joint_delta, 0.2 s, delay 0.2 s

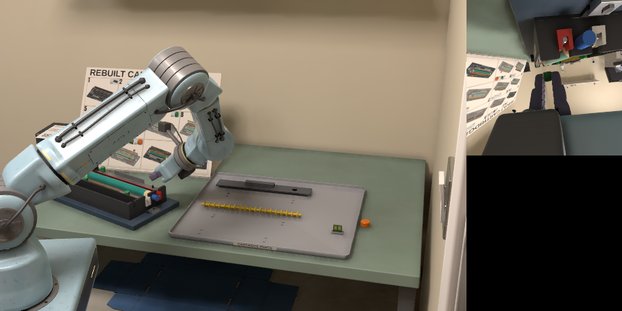R joints -23 57 36 95 10 65 34, 304 461 868, -75 34 -57, -40 -91 -2, 11. Torso joints 491. Base. Camera 447 -1078 1529, 3 93 -37, 100 -4 -2

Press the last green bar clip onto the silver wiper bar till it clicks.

R496517500495507501502489
